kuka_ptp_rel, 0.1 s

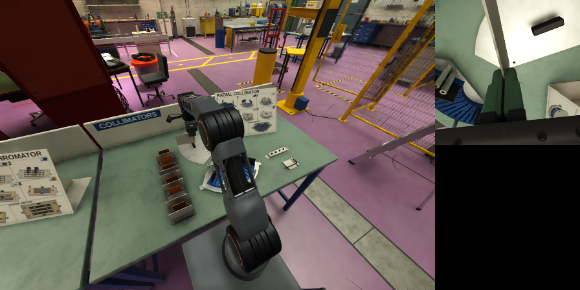R joints 1 35 75 0 69 -79, 600 -14 174, 1 0 -100, 98 -22 1, 1. Torso joints 494. Base. Camera 13 130 675, 63 -32 -71, -45 -89 0

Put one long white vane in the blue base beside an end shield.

PTP_REL {A1 2.15, A2 -2.85, A3 4.29, A4 -0.19, A5 -0.89, A6 0.77}
GRIP(0.0)
